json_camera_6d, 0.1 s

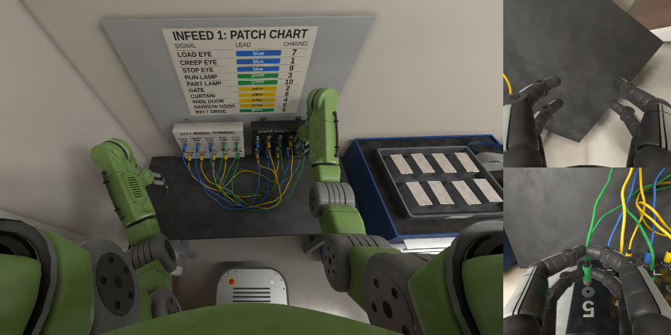R 221 -71 808, 0 54 84, -100 3 -2, 0, tips 19 -7 144, 18 5 143, -18 11 145, -18 -11 145. L -388 99 746, 0 54 84, -86 43 -27, 70, tips 19 42 147, 18 -43 146, -18 -43 147, -18 43 147. Base. Head 0 57. Camera 809, 0 -54 -84
{"right": {"position": [0.221, -0.071, 0.808], "rotation": [0.039, 0.841, -0.540, -0.999, 0.033, -0.021], "gripper": 0.000, "thumb": [0.019, -0.007, 0.144], "index": [0.018, 0.005, 0.143], "middle": [-0.018, 0.011, 0.145], "ring": [-0.018, -0.011, 0.145]}, "left": {"position": [-0.388, 0.099, 0.746], "rotation": [0.514, 0.723, -0.461, -0.858, 0.434, -0.275], "gripper": 0.070, "thumb": [0.019, 0.042, 0.147], "index": [0.018, -0.043, 0.146], "middle": [-0.018, -0.043, 0.147], "ring": [-0.018, 0.043, 0.147]}, "base": [0.000, 0.000, 0.000], "head": [0.000, 1.000]}

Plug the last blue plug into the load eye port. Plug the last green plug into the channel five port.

{"right": {"position": [0.220, -0.076, 0.810], "rotation": [0.030, 0.841, -0.540, -1.000, 0.025, -0.017], "gripper": 0.000, "thumb": [0.019, 0.016, 0.129], "index": [0.018, -0.028, 0.120], "middle": [-0.018, -0.027, 0.120], "ring": [-0.018, 0.026, 0.120]}, "left": {"position": [-0.388, 0.099, 0.746], "rotation": [0.514, 0.723, -0.461, -0.858, 0.434, -0.275], "gripper": 0.070, "thumb": [0.019, 0.042, 0.147], "index": [0.018, -0.043, 0.147], "middle": [-0.018, -0.042, 0.147], "ring": [-0.018, 0.042, 0.147]}, "base": [0.000, 0.000, -0.001], "head": [0.000, 1.000]}
